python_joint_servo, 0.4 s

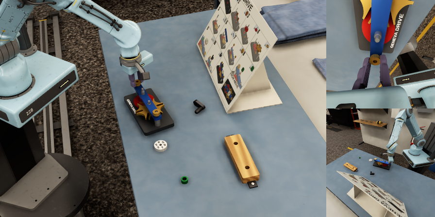R joints 8 39 39 111 -48 50 -129, 504 166 79, 0 1 -100, -21 -98 0, 22. Torso joints 538. Camera 1344 -786 1064, -46 60 -66, 83 56 -7
arm.servo_j([0.138, 0.676, 0.688, 1.937, -0.843, 0.872, -2.247])
arm.gripper.move(0.022)
torso.move(0.538)

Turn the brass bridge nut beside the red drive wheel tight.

arm.servo_j([-0.010, 0.613, 0.493, 1.960, -0.643, 0.788, -1.461])
arm.gripper.move(0.000)
